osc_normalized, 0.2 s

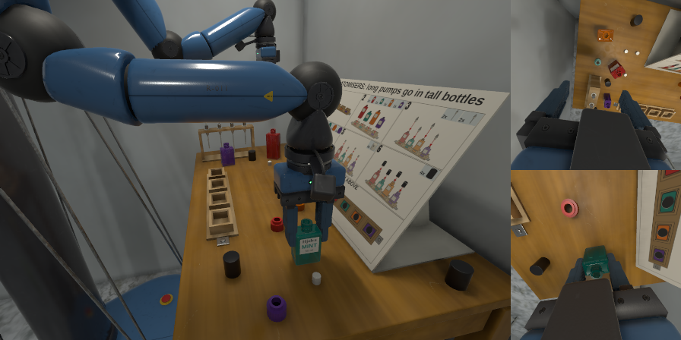R 469 -252 54, 0 0 -100, 100 -1 0, 43. L 538 314 240, 0 0 -100, 0 -100 0, 94. Base. Camera 341 -562 315, 14 91 -40, 98 -18 -5

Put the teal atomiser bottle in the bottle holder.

[-0.004, 0.005, 0.063, 0.000, 0.001, -0.007, 0.29, 0.000, 0.000, 0.000, 0.000, 0.000, 0.000, -1.00, 0.000, 0.000, 0.000]
